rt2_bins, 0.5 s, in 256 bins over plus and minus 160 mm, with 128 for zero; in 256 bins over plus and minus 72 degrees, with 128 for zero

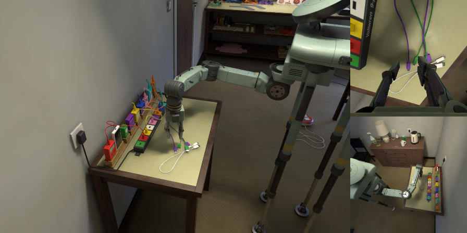R 618 408 74, -2 4 -100, -84 -55 -1, 44. Base. Camera 200 1275 872, 35 -73 -58, -90 -43 0

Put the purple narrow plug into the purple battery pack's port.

0 127 130 121 128 129 128 161 128 128 128
